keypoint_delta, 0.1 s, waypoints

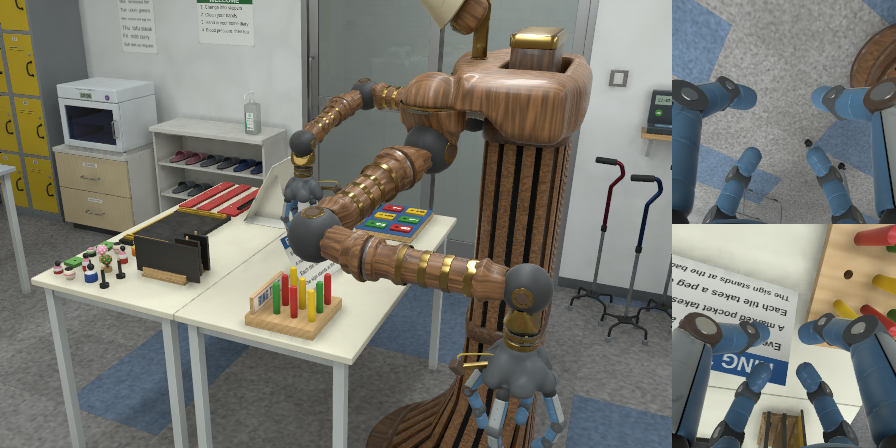R -96 772 1923, 1 100 1, -85 1 -53, 46, tips 0 -33 179, 33 0 179, 0 33 179, -32 0 179. L 314 760 934, 0 100 0, -80 1 60, 80, tips 0 49 179, 49 0 179, 0 -50 179, -50 0 179. Base. Camera 1755, 0 37 93, 100 -1 0

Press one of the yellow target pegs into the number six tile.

R492511467500502502493500497t500500499i500500500m500500499r499500500 L500500500504500498497501503t500500501i500500499m500501499r501500499 B500500500
